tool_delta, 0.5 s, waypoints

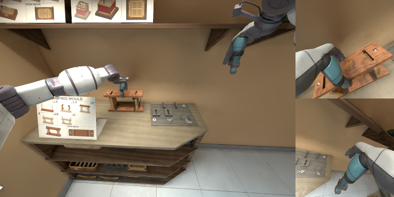R 384 140 464, 0 100 0, 42 0 91, 119, tips 21 -14 152, 30 130 154, 6 130 155. L -205 449 724, 1 100 3, -4 3 -100, 84, tips 22 -9 153, 30 -113 154, 6 -113 154. Camera 640, 0 58 82, 100 0 0

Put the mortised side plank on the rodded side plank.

R500499499t500500500 L500501517500500500485t502467496i500522500m500510500
